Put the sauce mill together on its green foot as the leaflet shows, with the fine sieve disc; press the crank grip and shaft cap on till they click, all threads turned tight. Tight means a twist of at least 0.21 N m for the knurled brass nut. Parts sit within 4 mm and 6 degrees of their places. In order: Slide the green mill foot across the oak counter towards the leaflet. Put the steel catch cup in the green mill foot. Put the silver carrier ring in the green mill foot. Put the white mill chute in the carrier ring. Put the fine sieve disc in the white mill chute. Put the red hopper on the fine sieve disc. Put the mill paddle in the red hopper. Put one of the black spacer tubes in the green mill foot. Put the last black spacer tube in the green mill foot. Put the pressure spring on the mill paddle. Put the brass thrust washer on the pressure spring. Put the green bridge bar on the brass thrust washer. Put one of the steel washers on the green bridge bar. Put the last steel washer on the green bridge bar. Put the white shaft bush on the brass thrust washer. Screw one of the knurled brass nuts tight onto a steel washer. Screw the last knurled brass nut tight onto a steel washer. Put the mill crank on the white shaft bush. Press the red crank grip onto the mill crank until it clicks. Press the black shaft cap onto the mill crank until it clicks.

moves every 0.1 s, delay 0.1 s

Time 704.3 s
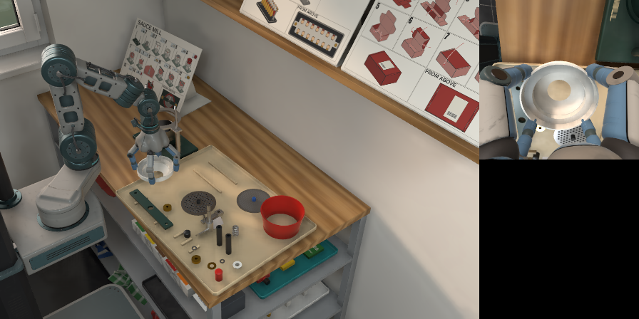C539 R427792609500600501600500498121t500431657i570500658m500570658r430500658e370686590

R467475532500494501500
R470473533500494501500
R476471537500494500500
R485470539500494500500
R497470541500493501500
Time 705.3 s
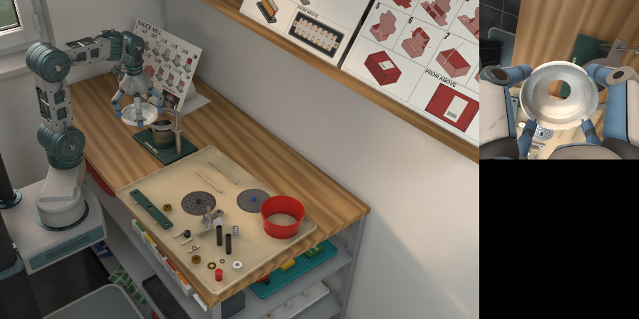C539 R414761648500600500598500520121t500431657i570500658m500570658r430500658e366686596

R532489536501495500500
R531504533501495500500
R522524522
R510537509
R503536501501499499500
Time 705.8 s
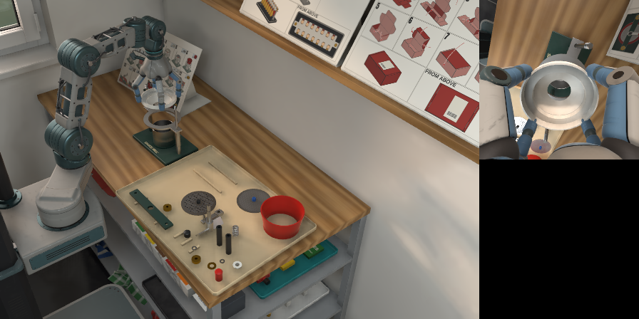C539 R429760665499600500596501528121t500431657i570500658m500570658r430500658e382691610

R501528499
R502520499
R501513499
R500506499
R500502499
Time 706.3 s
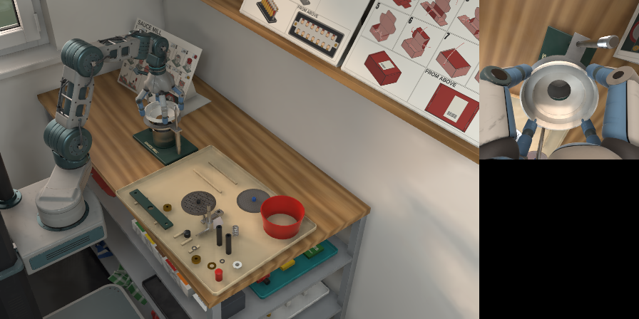C539 R429773665500600500596500528121t500431657i570500658m500570658r430500658e383692611

hold
hold
hold
R500502500
R499504500
R499505500
